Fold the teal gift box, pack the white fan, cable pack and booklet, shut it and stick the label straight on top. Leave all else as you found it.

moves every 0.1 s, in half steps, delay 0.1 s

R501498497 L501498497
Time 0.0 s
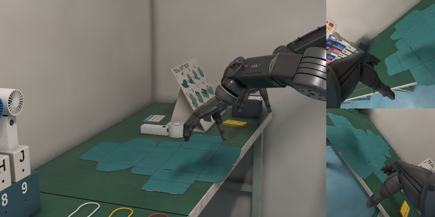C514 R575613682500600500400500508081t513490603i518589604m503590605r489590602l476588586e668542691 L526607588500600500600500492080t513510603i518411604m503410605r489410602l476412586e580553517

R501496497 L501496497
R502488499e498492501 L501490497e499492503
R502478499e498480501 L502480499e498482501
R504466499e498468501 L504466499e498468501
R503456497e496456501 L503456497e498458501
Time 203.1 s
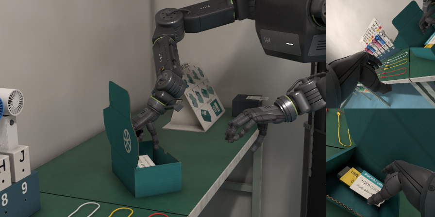C514 R482620609500600500407499463051t512495604i513582606m506536562r492534555l482533549e504541684 L544599546454588491587547517057t513496604i518426605m503426605r489425602l477427592e644531529

R503482503
hold
hold
hold
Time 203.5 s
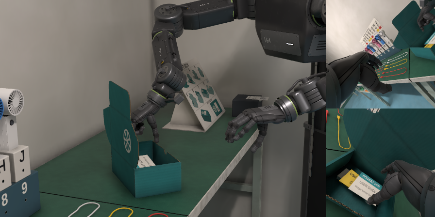C514 R482617609500600500407500463051t512495604i513582606m506536562r492534555l482533549e503537685 L544599546454588491587547517057t513496604i518426605m503426605r489425602l477427592e644531529

hold
Rt500499500i501502499m499500506r500500502l501500501
Rt500497500i503505499m498507524r499498514l501498508
Rt500496499i504506498m498530538r498514538l500503527
Rt500496499i504507498m498550534r497541544l496526539
Rm499545518r498553530l492549529
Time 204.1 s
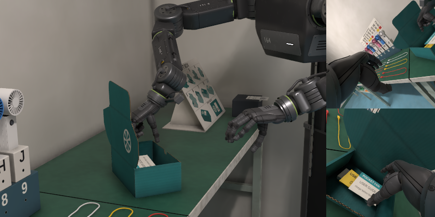C514 R482616609500600500407500463059t512492604i515585605m504544588r491532573l484531561e503537685 L544599546454588491587547517057t513496604i518426605m503426605r489425602l477427592e644531529

Rm501524503r499542509l494549509
Rm501509499l499528496
Rr500509498l501512495
Rl501506497
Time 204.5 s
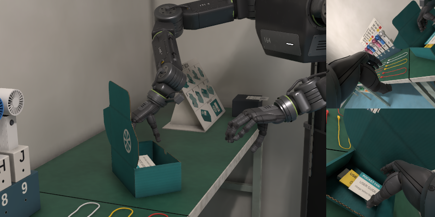C514 R482616609500600500407500463081t512490603i518587605m503587605r489586603l476582589e503537685 L544599546454588491587547517057t513496604i518426605m503426605r489425602l477427592e644531529

R502488501498498499500t500507501i500497500m500496500r500498499l501500500 L496500509503500499500t500496500i500503500m500503500r500503500l500501500
R501450498489498500500t500513501i500491500m500490500r500491500l500493503 L478502538510500496500t500490500i500509500m500509500r500509500l500506499
R503408497479498498500t500515501i500489500m500487500r500488500l500492504 L457508569520500493500t500488500i500512500m500512500r500512500l499508499
R507378505472498499500t500512500i500492499m500487500r500488500l500494503e487446562 L440516592525498491500t500489500i500511500m500511500r500511500l499507499
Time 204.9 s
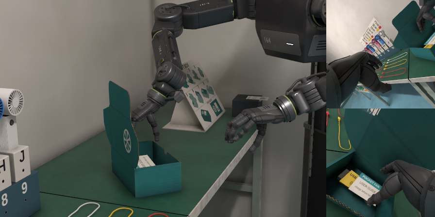C514 R482614608500600499407500463074t512497604i518583606m504584605r489585602l477584588e503536686 L543599547454589493587546518050t513492604i518430605m503429605r489429602l478430593e643533529

R512366513468498498500t500512500i500491499m500488500r500488500l500493503e490440572 L431522604527500492500t500489499i500505500m500502500r500505500
R513362525468496498500t500511500i500488500m500488500r500488500l500491502e494436584 L426526606528500490500t500501500i500502500m500501500r500502500
R511360531468496498500t500507500i500489500m500493500r500489500l500489501e501442591 L422526604530500491500t500501500i500501500r500501500l500502500
R500360532468496498500t500504500i500495500m500495500r500495500l500490500e507444589 L420524605530500491500t501487497i500509498m500506499
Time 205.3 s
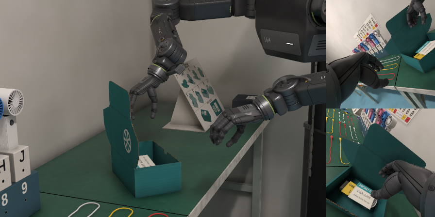C514 R483595609501599483408494462044t512512605i518569605m504568605r489570602l477574592e501527697 L533602562459591505589539525029t513481604i518439605m503438605r489438602l477437592e636550531

R484364528468496498500t500501500m499500500r500496500l500496500e511452584 L419522603530500491500t500498500i500501500m500502500r500501500
R455376514467496497500t501506499i500498500m500498500l500498500e512460565 L419520603527500492500t500491498i500505499m500503499
R429394499467496497500t500500499i500499500m500499500l500499500 L419522603527500492500t499506502i500496501m500499501
R407432485464498498500t500504499i500497500m500498500 L422524604528498490500t500505501e401566557
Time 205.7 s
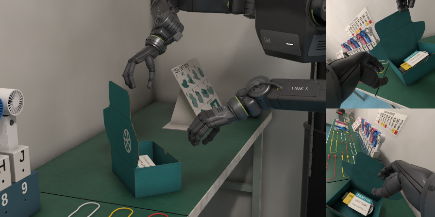C514 R481573612502594466408489462035t513517604i518563605m503564605r489563602l477565592e502519711 L520607578463591520591530531021t513476603i518443605m503441605r489440602l477438592e621566537

R401464479466498499500t500498500i500499500 L424526605528498490500e405558563
R427488483474498500500t500499501 L431530606530498491500e412552567
Ri500501500 L439532600527498492500t500501500
R486498498 L460524572519500495500
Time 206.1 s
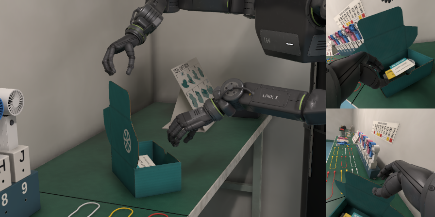C514 R467565609505587450409484463032t513517604i518561605m503562605r489562602l477565592e502519713 L507611595468588534592519535028t513481604i518441605m503440606r489440602l477438592e606576547

hold
hold
hold
hold
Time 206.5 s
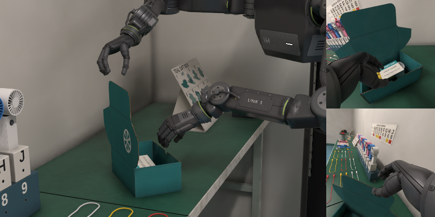C514 R465565609504585448409482463033t513517605i518562605m503562605r489562602l477565592e502520713 L502614605471586542592514536028t513481604i518441605m503440606r489440602l477438592e600580553

hold
hold
hold
R504498500
hold
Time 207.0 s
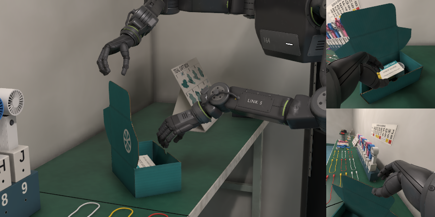C514 R465565608504585448409482463033t513517605i518562605m503562605r489562602l477565592e502520713 L502614605470586542592514536028t513481604i518441605m503440606r489440602l477438592e600580553

hold
hold
R504502502 L503502499
R504518502 L503516499
R502538501 L502532501
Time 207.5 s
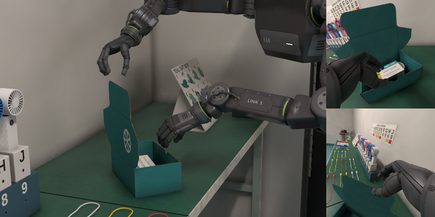C514 R465565608504585448409482463033t513517605i518562605m503562605r489562602l477565592e502520713 L502614604470586542592514536028t513481604i518441605m503440606r489440602l477438592e600580553

R502552501 L504544502
R502560501 L504550502
R502560501 L504552502500498500500
R502558501500500500500 L502550501
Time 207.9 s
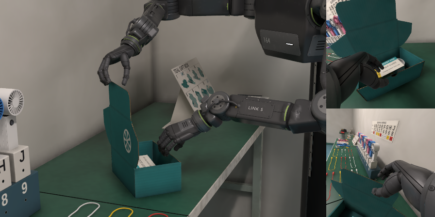C514 R465573608504585448409482463033t513517605i518562605m503562605r489562602l477565592e502525712 L502621604470586542592514536028t513481604i518441605m503440606r489440602l477438592e601582555

R502542501 L502536501
L502520501
hold
hold
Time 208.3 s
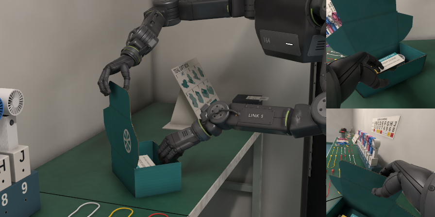C514 R465580608505585448409482463033t513517605i518562605m503562605r489562602l477565592e502530712 L502627605470586542592514537028t513481604i518441605m503440606r489440602l477438592e602585557

hold
R502498501
Rt500504500i500498500m500498500r500497500l500498500 Lt500497500i500503500m500503500r500503500l500502500
Rt500506500i500495500m500495500r500495500l500496500 Lt500495500i500506500m500506500r500505500l500505500
Rr500495500l500496500 Lr500505500l500505500
Rt500505500i500495500m500495500r500495500l500495500 Lt500496500i500506500m500506500r500505500l500505500
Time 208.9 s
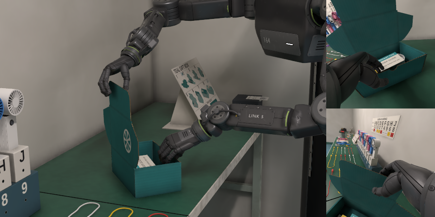C514 R465580608505585448409482463028t513520605i518560605m503560605r489560602l477563592e502530712 L502627605470586542592514537023t513479604i518443606m503443606r489442602l477441592e602585557

Rt500505500i500495500m500495500r500495500l500495500 Lt500496500i500506500m500506500r500505500l500506500
Ri500495500m500495500r500495500l500495500 Lt500496500i500506500m500506500r500505500l500506500
Rt500505500i500495500m500495500r500495500l500494500 Lt500496500i500506500m500506500r500505500l500506500
Rt500505500i500495500m500495500r500495500l500494500 Lt500496500i500506500m500506500r500505500l500506500
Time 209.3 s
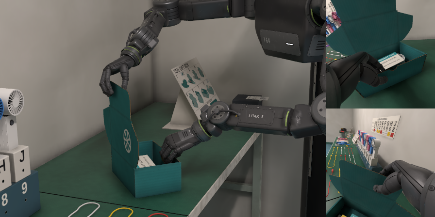C514 R465580608505585448409482463015t513526605i518554605m503554605r489553602l476556592e502530712 L502627605470586542592514537010t513474604i518451606m503450606r489449602l476448592e602585557

Rt500505500i500495500m500495500r500495500l501494500 Lt499496500i500506499m500506499r500506500l500506500
Rt500505500i500495500m500495500r500495500l501494500 Lt499495500r500506500l501505500
Rt500505500i500495500m500495500r500494500l500494500 Lt500495500i500502500
Rt500506500i500494500m500495500r500495500l500495500 Lt500499500r500504500l500503500
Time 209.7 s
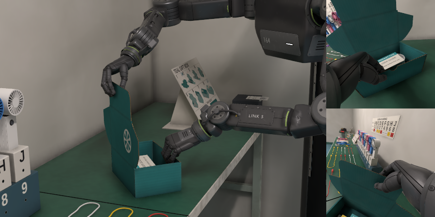C514 R465580608505585448409482463004t513531605i518548606m503548605r489547602l477549592e502530712 L502627605470586542592514537000t512469605i518456606m503457605r489455603l476455592e602585557

Rt500507497i500495498m500499499r500495500l500495500 Lt502484493i499510496m501505498r500505500l500504500
Rt502523489i499488494m501496497 Lt504470484i498518491m501509495r501507498
Rt505535478i498482490m501492495r501494497 Lt506463475i497522487m501512493r502508496l501504499
Rt506538474i498480489m501491495r502493497l501498499 Lr502508496
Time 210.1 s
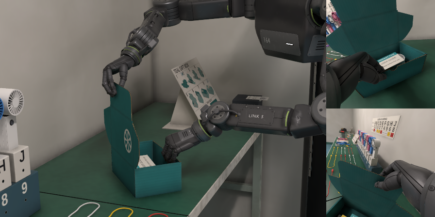C514 R465580608505585448409482463000t513534605i518545605m503545605r489543603l476543592e502530712 L502627605470586542592514537000t513467604i518458605m503458605r489459603l476458592e602585557

Ri498479489m500490495r502492496l501497498 Lt506463476i498522488
Rt505536475i498479488 Lr501507497
Rl501497499
Lr502507496l502502499
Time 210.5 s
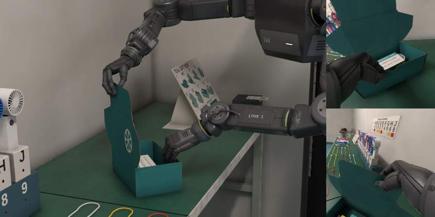C514 R465580608505585448409482463000t513536604i518545605m503544604r489542603l476543592e502530712 L502627605470586542592514537000t513467604i517459605m505459605r489460603l476460592e602585557

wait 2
R504498502
R509500504495502511500
R515502506491502522500
R522502509486502535500e513558525
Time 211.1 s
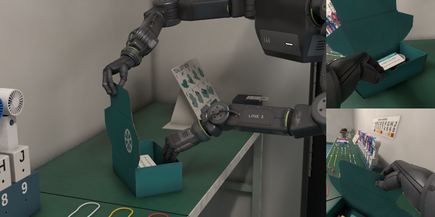C514 R465580608504585448409481463000t513536604i517545605m502544604r489542603l476543592e502531712 L502627605470586542592514537000t513467604i517459605m505459605r489460603l477459592e602585557

R524504510483500541500e518568529
R526506511482500544500e523576529
R526508511481502546500t505535477i499477488r502492496l502497499e528582527
R524510510479502545500e530582521
